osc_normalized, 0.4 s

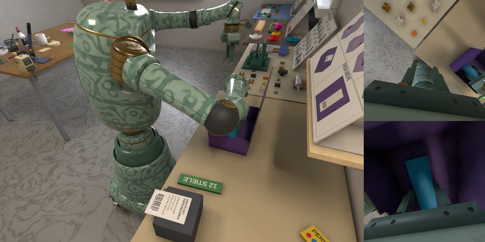R 453 -185 758, 1 0 -100, 85 -52 1, 49. L 516 114 953, 1 -1 -100, -2 -100 1, 39. Base. Camera 201 -839 1360, 5 78 -63, 99 -11 -7

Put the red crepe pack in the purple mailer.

[0.001, -0.001, -0.005, -0.002, 0.005, 0.001, -0.20, 0.000, 0.000, 0.000, 0.000, 0.000, 0.000, 0.29, 0.000, 0.000, 0.000]
